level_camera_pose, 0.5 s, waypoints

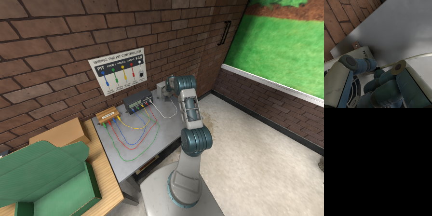R 46 683 841, -8 86 51, -64 35 -68, 1, tips 0 -17 158, -16 0 125, 0 3 150, 23 0 96. Base. Camera 738, 0 72 70, 100 0 0
R511671460492586551436535432001t500500500i500500500m500500500r500500500 B500500500

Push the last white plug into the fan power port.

R510670462492586551436535432000t500509497i497500496m500481485r501500503
